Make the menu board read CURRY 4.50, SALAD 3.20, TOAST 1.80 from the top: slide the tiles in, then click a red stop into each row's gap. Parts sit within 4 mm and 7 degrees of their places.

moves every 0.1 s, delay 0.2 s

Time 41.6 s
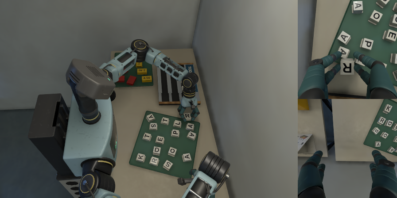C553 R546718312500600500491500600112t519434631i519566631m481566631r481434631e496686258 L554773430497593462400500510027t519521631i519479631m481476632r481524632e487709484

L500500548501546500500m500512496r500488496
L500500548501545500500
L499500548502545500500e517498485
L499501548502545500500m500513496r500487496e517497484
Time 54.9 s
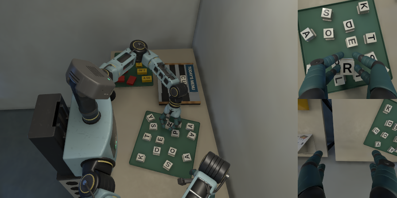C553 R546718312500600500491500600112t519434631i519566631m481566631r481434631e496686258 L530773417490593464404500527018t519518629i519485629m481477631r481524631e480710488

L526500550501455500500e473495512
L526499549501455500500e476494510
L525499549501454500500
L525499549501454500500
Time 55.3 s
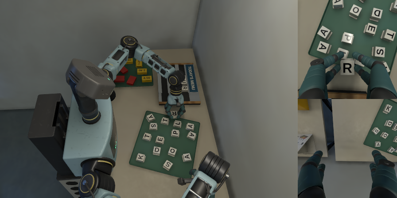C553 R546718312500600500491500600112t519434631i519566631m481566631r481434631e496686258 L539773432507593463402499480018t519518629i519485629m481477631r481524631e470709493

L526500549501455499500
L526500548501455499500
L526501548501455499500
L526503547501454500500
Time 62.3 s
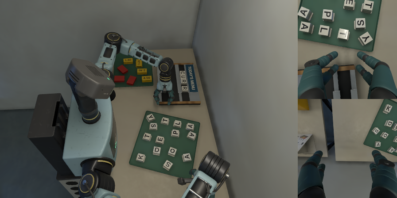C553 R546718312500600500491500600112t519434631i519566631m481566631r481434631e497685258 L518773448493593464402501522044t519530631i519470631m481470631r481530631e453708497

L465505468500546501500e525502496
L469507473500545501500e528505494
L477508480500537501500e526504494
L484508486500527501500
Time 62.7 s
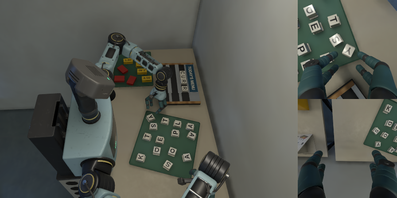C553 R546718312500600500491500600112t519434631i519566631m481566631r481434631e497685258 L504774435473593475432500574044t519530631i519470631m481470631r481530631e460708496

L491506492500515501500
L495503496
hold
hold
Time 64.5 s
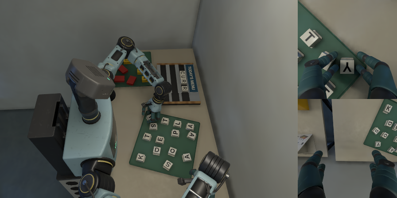C553 R546718312500600500491500600112t519434631i519566631m481566631r481434631e496685258 L500785432467593483453500588044t519530631i519470631m481470631r481530631e467712493

Lt500495500i500505500r500495500
Lt500495500i500505500m500505500r500495500
Lt500495500i500505500m500505500r500495500
Lt500499500i500502500m500503500r500497500
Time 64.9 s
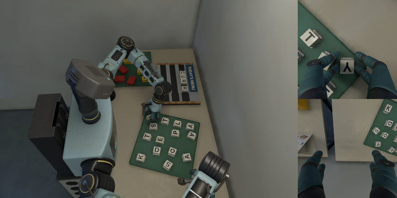C553 R546718312500600500491500600112t519434631i519566631m481566631r481434631e497685258 L500785432467593483453500588033t519524631i519475631m481475631r481525631e467712493

Lt500497499i500506498m500507498r500493498
Lt500496498i500507497m500510497r500490497
L499498500t500494498i500509497m500512497r500488497
L499489500
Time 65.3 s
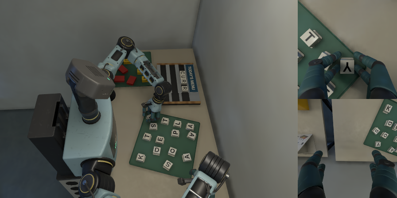C553 R546718312500600500491500600112t519434631i519566631m481566631r481434631e497685258 L500785432467593483453500588023t519520630i519481630m481476631r481524631e467712493

L500479500i500504500
L504473503499502500500t500499500
L511474508499504500500t500505502i500492503m500503500r500497500
L521479515500507500500m500504500
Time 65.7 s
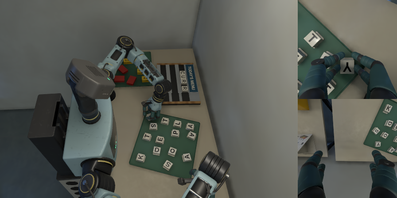C553 R546718312500600500491500600112t519434631i519566631m481566631r481434631e497685258 L501779432467593483454500589013t519516629i519487629m481476631r481524631e466711494

L530484522500509500500r500496500
L539489528500511500500m500506500r500495500
L546493533500511500500m500506499r500494499
L550496536501511500500m500507499r500493499e529497488
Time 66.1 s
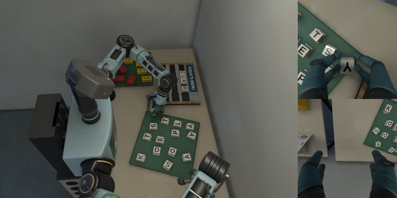C553 R546718312500600500491500600112t519434631i519566631m481566631r481434631e497685258 L512773440465592486464501593026t519521631i519479631m481476632r481524632e469709493

L552498537501512499500r500493498e530498486
L553499538501512499500m500508498r500492498e533497483
L552500538501512499500
L552502538501511499500m500509497r500491497
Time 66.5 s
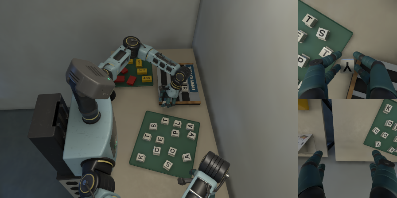C553 R546718312500600500491500600112t519434631i519566631m481566631r481434631e496685258 L530773453462592490477501597026t519521631i519479631m481476632r481524632e479709489

L551504537501511498500
L546507533501512498500m500510497r500490497
L539509528502512498500
L528510521502510498500m500511497r500489497
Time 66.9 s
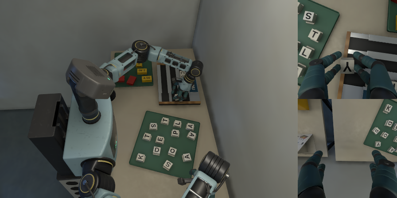C553 R546718312500600500491500600112t519434631i519566631m481566631r481434631e496685258 L545774465462592494488502599026t519521631i519479631m481476632r481524632e491710480

L519510514502507498500
L510507508r500488496
Lm500512496
Lr500487496
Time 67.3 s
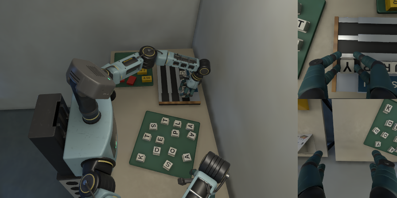C553 R546718312500600500491500600112t519434631i519566631m481566631r481434631e496685258 L553777470462592498497501600026t519521631i519479631m481476632r481524632e498712473

Lm500513496
Lr500487496
Lm500514496r500486496
L499502500500501500500t500503500i500496500m500510496r500490496
L499508500
L499512500500502500500t500503500i500497500
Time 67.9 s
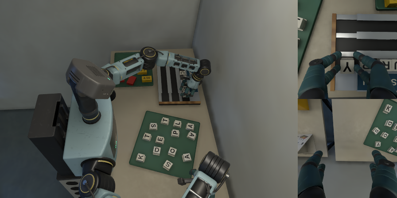C553 R546718312500600500491500600112t519434631i519566631m481566631r481434631e496685258 L554778471463593499498500600027t519522631i519478631m481476631r481523631e498712473

L498513500500501500500m500510497r500490497
L498510500
L499508500r500491498
L499505500
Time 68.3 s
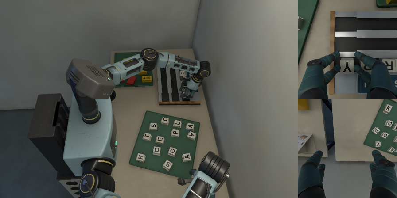C553 R546718312500600500491500600112t519434631i519566631m481566631r481434631e496685258 L554781471462593500499500600033t519524631i519476631m481476631r481524630e499714472

hold
Lm500509498
hold
Lr500491498
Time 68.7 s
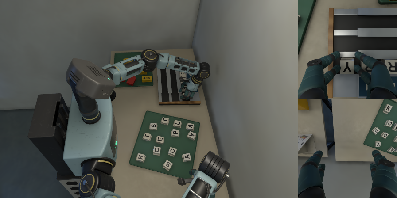C553 R546718312500600500491500600112t519434631i519566631m481566631r481434631e496685258 L554783471463593500499500600033t519525631i519476631m481476631r481524631e499714472

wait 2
L498500506
L498500513m500508499r500492499
L498500524
L498500531
L498500533
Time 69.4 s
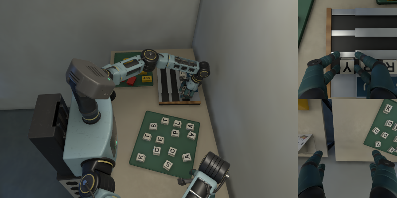C553 R546718311500600500491500600112t519434631i519566631m481566631r481434631e496685258 L554783475463593499499500600033t519525631i519476631m481476631r481523631e499714472

L498500529
L498500519r500494499
hold
hold
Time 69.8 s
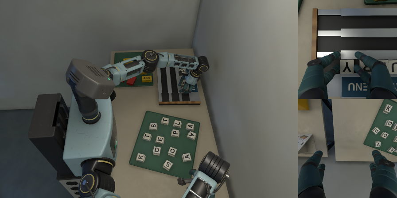C553 R546718312500600500491500600112t519434631i519566631m481566631r481434631e496685258 L553783484463593499499501600033t519525631i519476631m481475631r481523631e500715471

Lm500509498
Lr500494499
hold
Lt500505500i500495500m500503498r500501499
Lm500502498r500502499
Lm500501499r500502499
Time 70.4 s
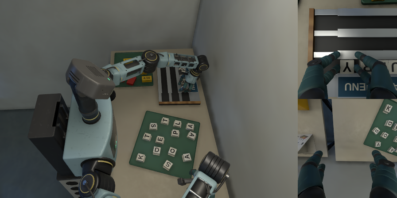C553 R546718311500600500491500600112t519434631i519566631m481566631r481434631e496685258 L553783485463593499499500600035t519526631i519475631m481476631r481524631e500715471

Lm500500499r500502499
Lm500499500r500502500
Lm500498500r500503500
L499494499m500496501
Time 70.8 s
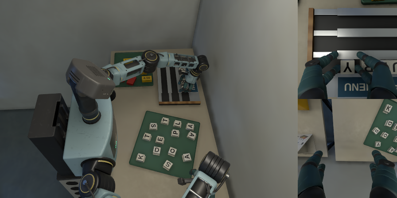C553 R546718312500600500491500600112t519434631i519566631m481566631r481434631e496685258 L553783485463593499499500600043t519529631i519471631m481475630r481527630e500715471

L499483499m500496501r500503500
L497476500500496499500r500502501e496486508
L493476502500489499500
L488481505500478498500m500499500
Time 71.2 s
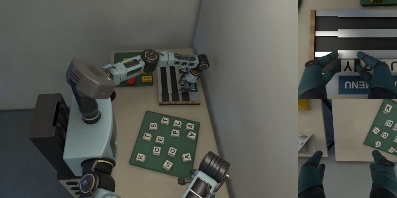C553 R546718312500600500491500600112t519434631i519566631m481566631r481434631e496685258 L553778485463593499497500600043t519529631i519471631m481472631r481530631e499713472

L483486507500467496500m500499500
L478490509501459495500
L473493512502456495500
L469496513502454496500
